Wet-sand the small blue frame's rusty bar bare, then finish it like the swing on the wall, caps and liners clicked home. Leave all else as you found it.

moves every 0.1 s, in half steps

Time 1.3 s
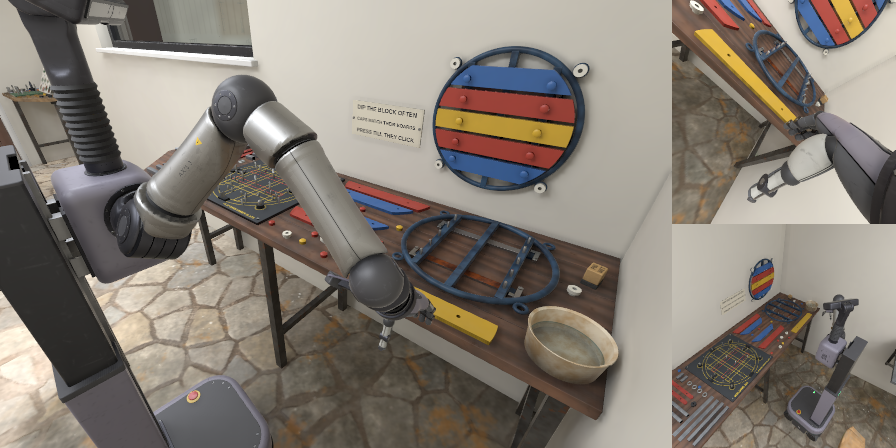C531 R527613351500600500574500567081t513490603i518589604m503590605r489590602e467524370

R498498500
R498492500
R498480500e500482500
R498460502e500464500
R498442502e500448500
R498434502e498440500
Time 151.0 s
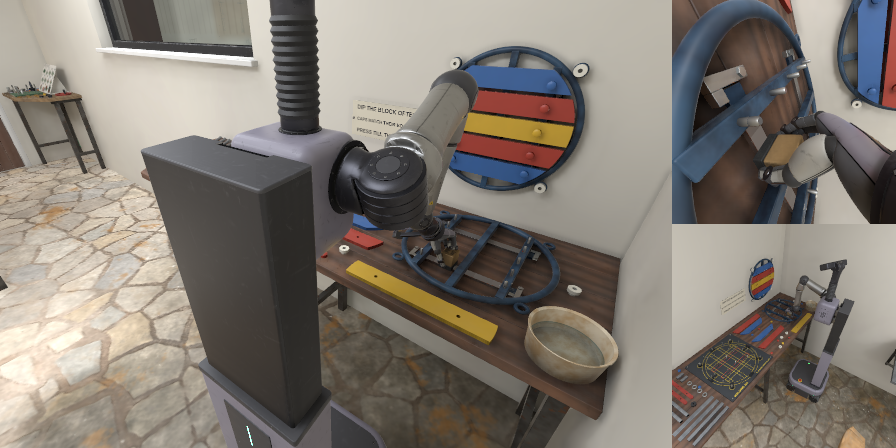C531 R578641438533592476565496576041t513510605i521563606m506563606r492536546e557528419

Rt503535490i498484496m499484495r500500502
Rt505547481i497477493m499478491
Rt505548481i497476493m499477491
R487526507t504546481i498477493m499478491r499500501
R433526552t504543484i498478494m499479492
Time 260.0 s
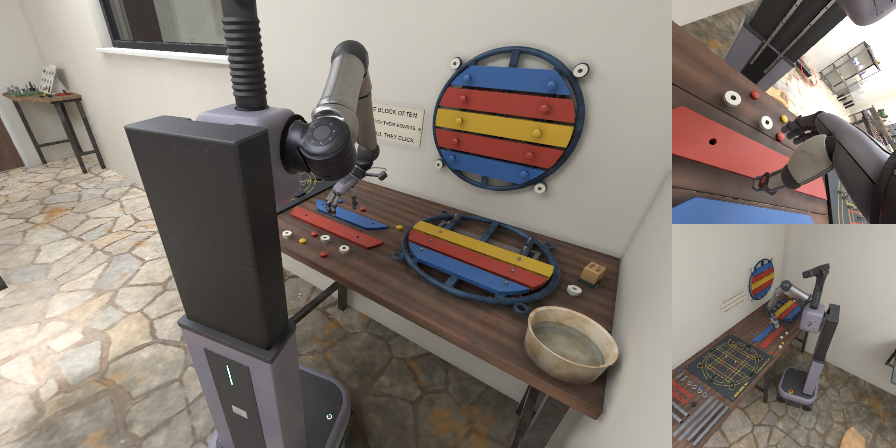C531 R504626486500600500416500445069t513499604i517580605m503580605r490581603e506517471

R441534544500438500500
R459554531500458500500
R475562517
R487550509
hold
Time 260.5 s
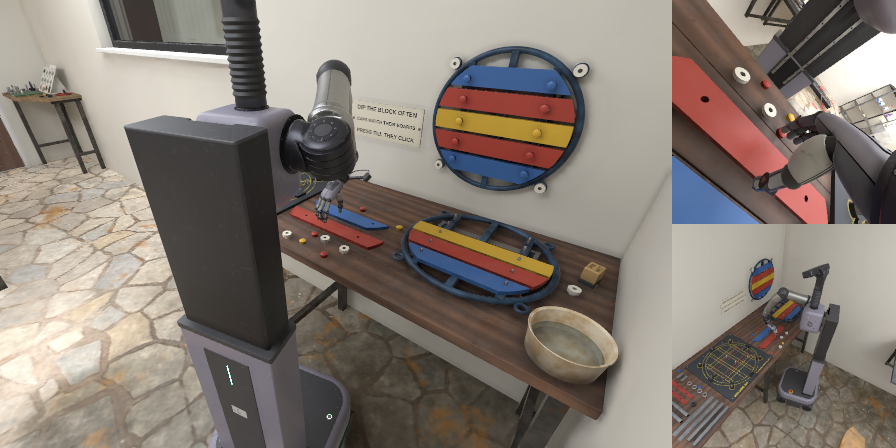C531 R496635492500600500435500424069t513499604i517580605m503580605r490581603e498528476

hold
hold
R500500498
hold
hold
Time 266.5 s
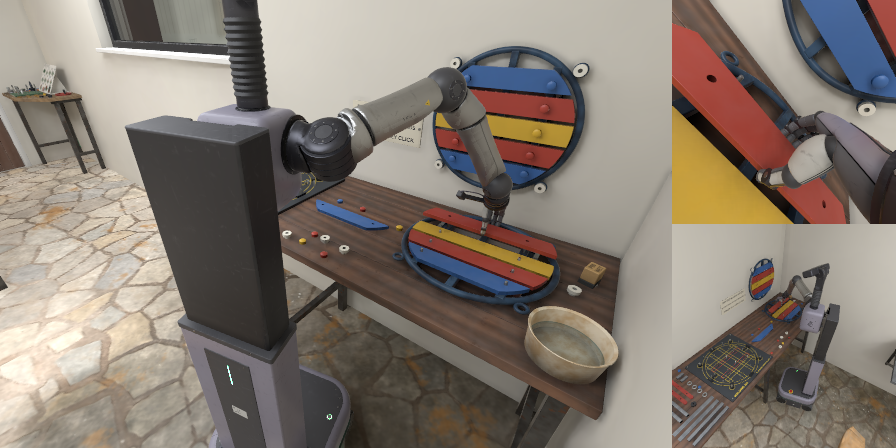C531 R614630463499600500562500578053t513507605i517572605m503572605r489573602e556528437

hold
hold
hold
hold
hold
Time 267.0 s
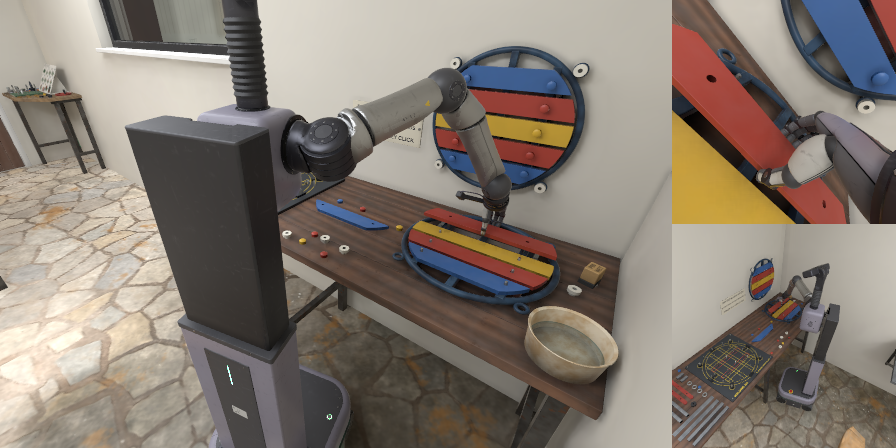C531 R614630463500600500563500577053t513507605i517572605m503572605r489573602e556528437

R496496501
hold
hold
R496498501500498498500
R496502501
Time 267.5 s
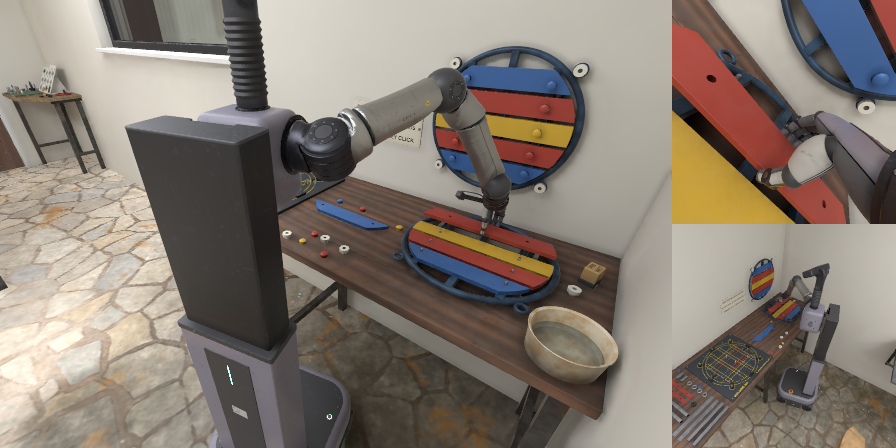C531 R614630463500600500563500578053t513507605i517572605m503572605r489573602e556528437

R496508501
R498512500
R498516500
R498520500
R496522501
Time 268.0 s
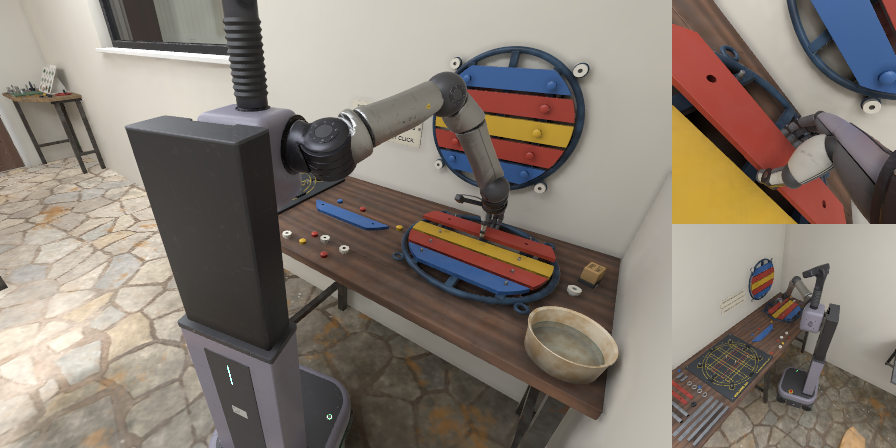C531 R614633464500600500563500578053t513507605i517572605m503572605r489573602e556531437

R498520498
R498514498
hold
hold
hold
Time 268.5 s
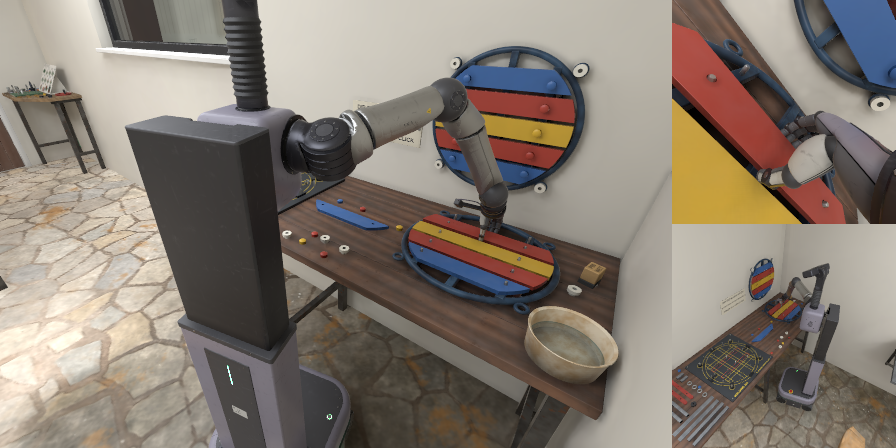C531 R614636464500600500563500578053t513507605i517572605m503572605r489573602e557533437

hold
R496500501t499513499i500493500m501495500
R496504501t500505500i500498500m500498500r500499500
Rt500499500i500501500m500501500r500501500
Rt500498500i500502500m500502500r500502500
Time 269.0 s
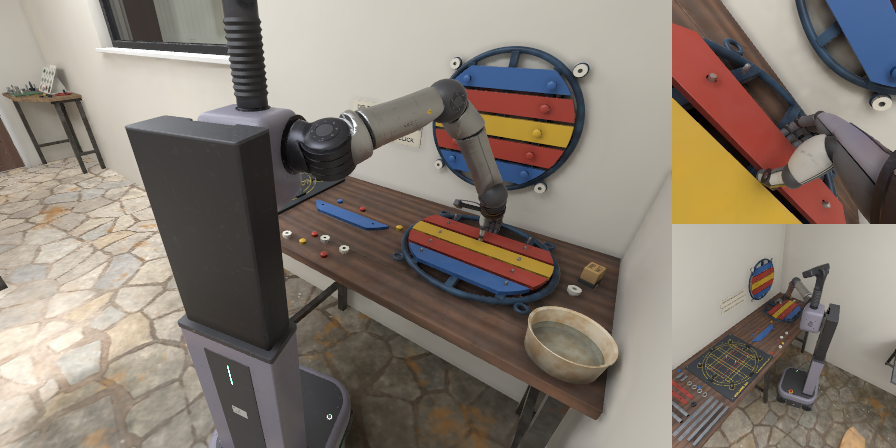C531 R614637464500600500563500578055t513506605i517573605m503573605r489573602e557534437

Rt500496500i500503500m500503500r500504500
R498498498i500503500m500503500r500504500
R498492498t501495500
R497484496t501494500
R498468498
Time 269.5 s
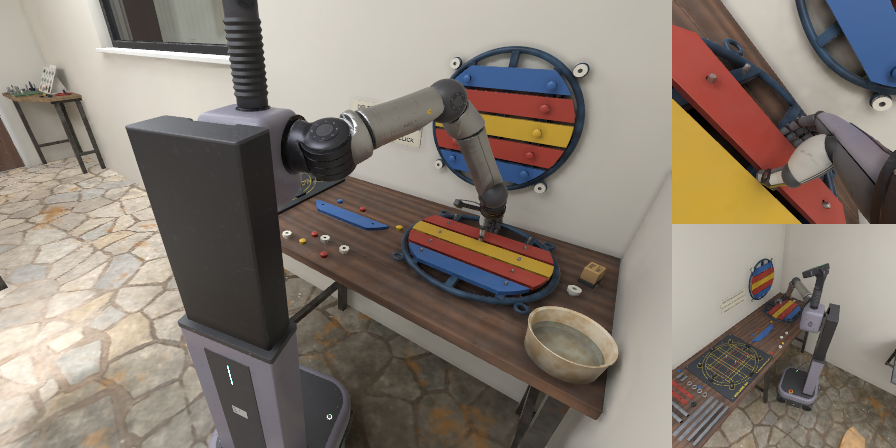C531 R614637464500600500563500578059t513506605i517577605m503577605r489577602e557533437

R494452499500496500500t500490499i500503500m500503500r500503500
R486442503500478500500t500490499
R475442509500458500500t499495499
R451456522500440500500t500501500
R427472533500428500500e487476507
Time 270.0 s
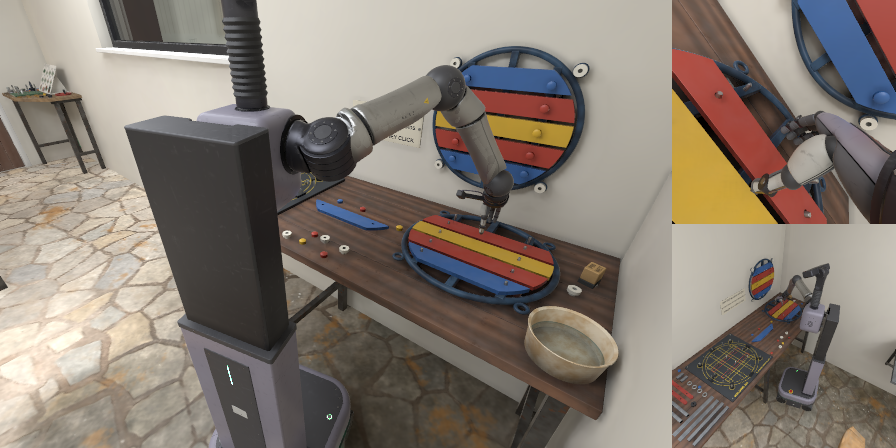C531 R611627465501600500548500588070t513497604i517579605m503579605r489580602e555527437

R404486541500420500500t500502500e486482513
R395494545500416500500e485486517
R389496547500414500500e482490524
R389498548500416502500e482494530
R389498548500416502500e477496537
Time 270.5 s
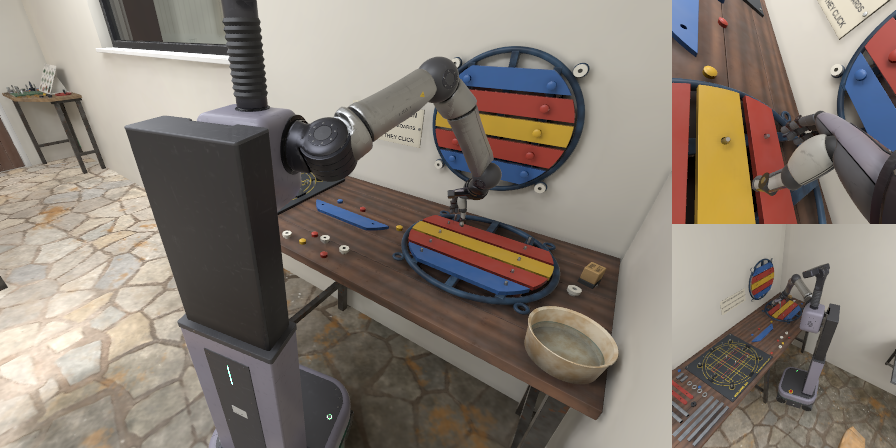C531 R591626474501600500494500600068t513499604i517580605m503579605r489580602e551523441

R389498548498416502500e474498542
R389498548500416500500
R389498548500414500500
R389498547500414500500
R391498546500414502500
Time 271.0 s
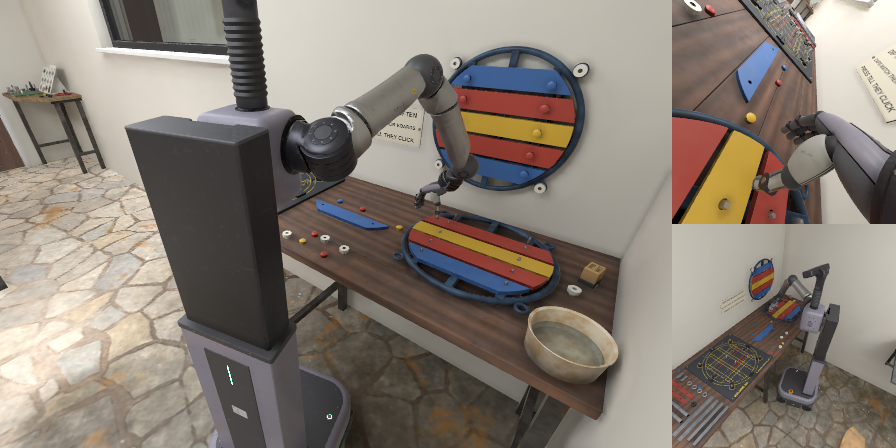C531 R570626483501600500440500580068t513499604i517580605m503579605r489580602e545523450

R393500546498416502500
R395500545498416502500e454510554
R397498545500416500500
R397498545500416500500
R399498545500416500500
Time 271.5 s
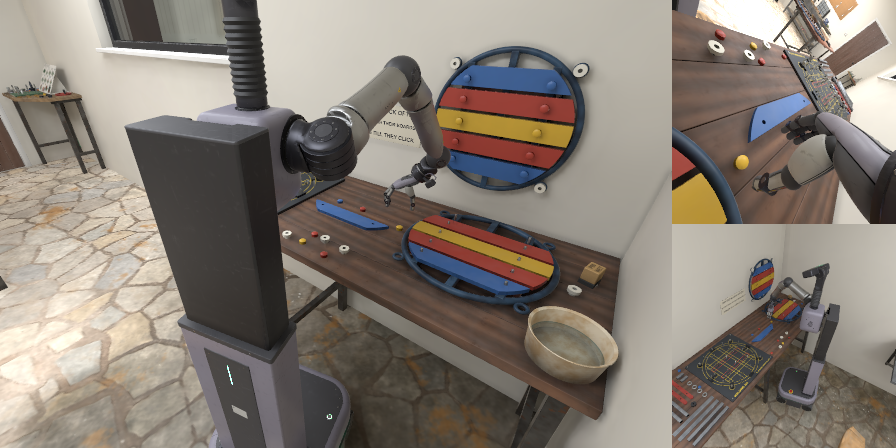C531 R550626492500600500406500534068t513499604i517580605m503579605r489580602e535524461

R399500545500416500500
R399498545500416500500
R398498543500416500500
R396498543500416500500e429520541
R396498543500416500500
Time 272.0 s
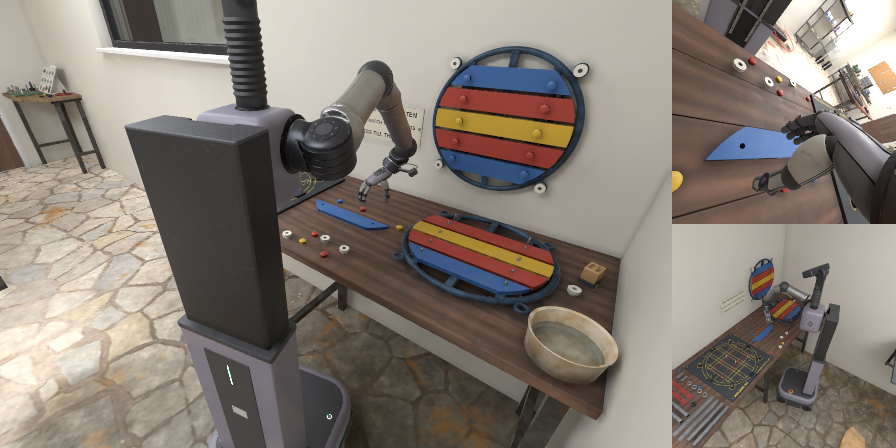C531 R530626501500600500403500477068t513499604i517580605m503579605r489580602e521528471

R398500543500416500500
R402504542500418500500
R414518538500426500500
R427534531500436500500
R449554520500458500500
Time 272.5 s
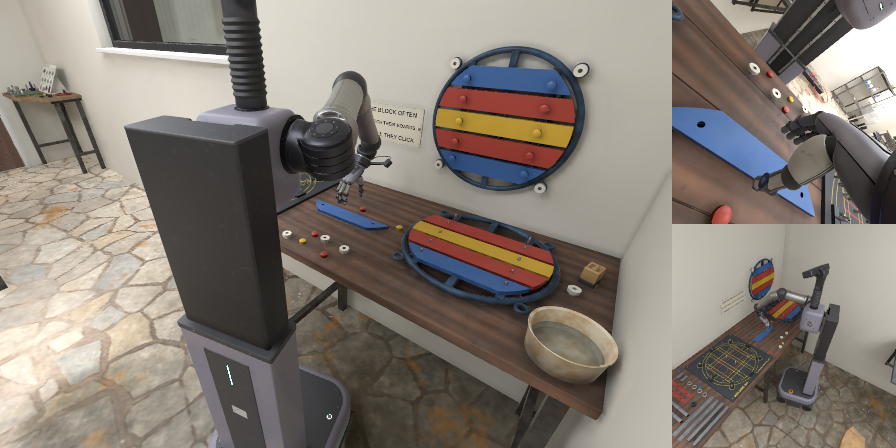C531 R512628509500600500428500430068t513499604i517580605m503579605r489580602e507535477

R470562512
R485550505
hold
R498510498
hold
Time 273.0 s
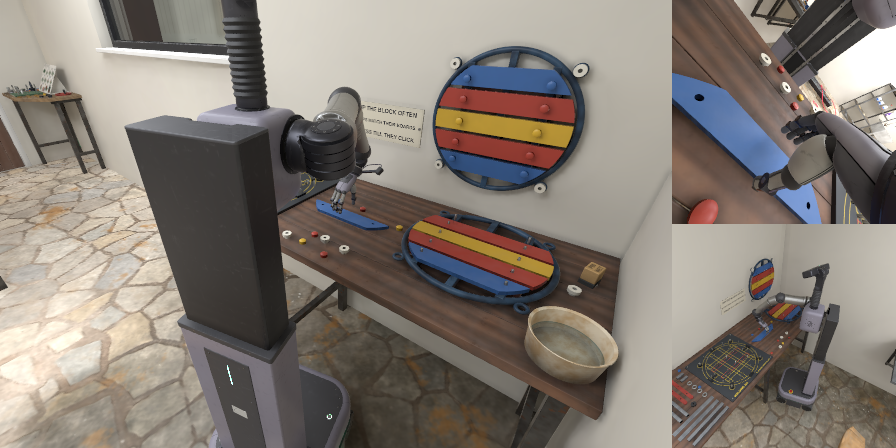C531 R508637511500600500435500424068t513499604i517580605m503579605r489580602e505544479

hold
hold
hold
R500500498
hold
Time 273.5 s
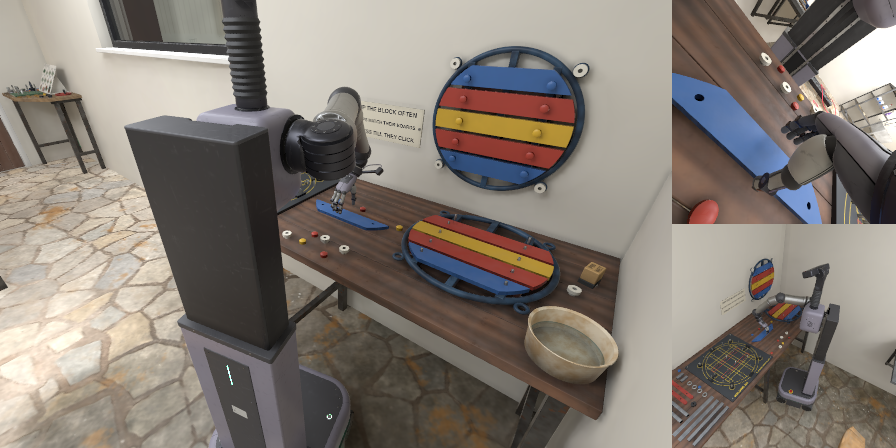C531 R508637511500600500435500424068t513499604i517580605m503579605r489580602e505544479

R500500498
hold
hold
R496512501500498500500
R492524502
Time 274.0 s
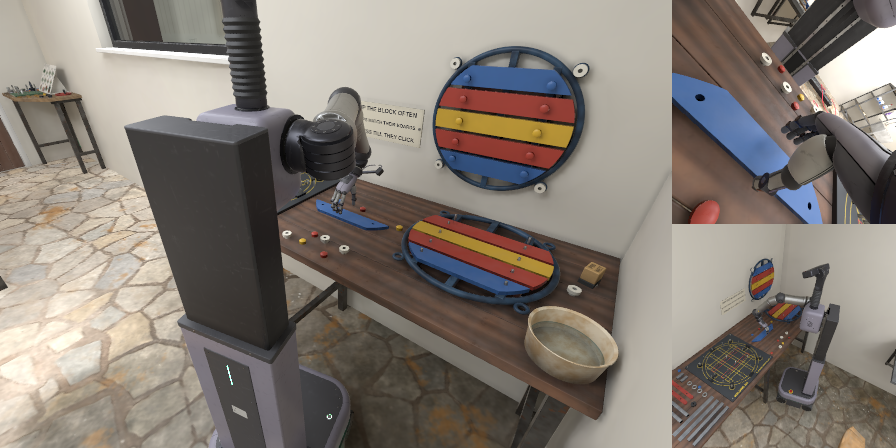C531 R509637511500600500435500424068t513499604i517580605m503579605r489580602e505544479

R492534500
R494532499
R498526498
R498520498t499506500i500496500m500496500r500495500
R500512500t499507500i500495500m500495500
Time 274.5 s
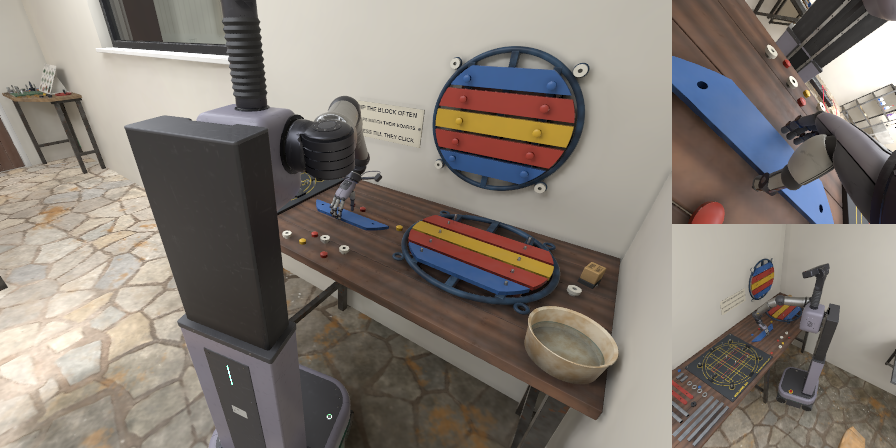C531 R508643511500600500436500423067t513500604i517579605m503579605r489579602e505550480

R500508498i500495500m500495500r500495500
Rt500505500i500495500m500495500r500495500
Rt500503500i500499500m500499500
R498500500t501509500i500496500m500498500r500495500
Rt501516499i500493500m500497499r500498500
